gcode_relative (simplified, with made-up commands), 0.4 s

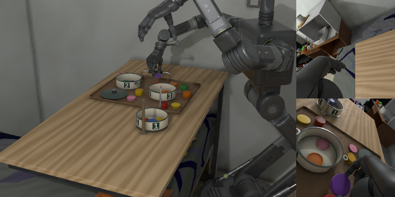R 449 -404 87, 0 0 -100, 61 79 0, 26, tips 15 19 124, 15 75 125, 6 45 63, -10 42 56, -22 42 51. L 524 317 493, 0 0 -100, -100 0 0, 96, tips 15 12 123, 21 -106 124, 4 -106 125, -13 -107 122, -28 -104 102. Base. Camera 673 1602 832, -8 -91 -41, -100 9 1

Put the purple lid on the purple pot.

T1 G91 G1 X89.9 Y-5.2 Z-3.4 A0.1 B0.4 C-19.8 S11.2
T2 G91 G1 X0.4 Y0.1 Z-0.2
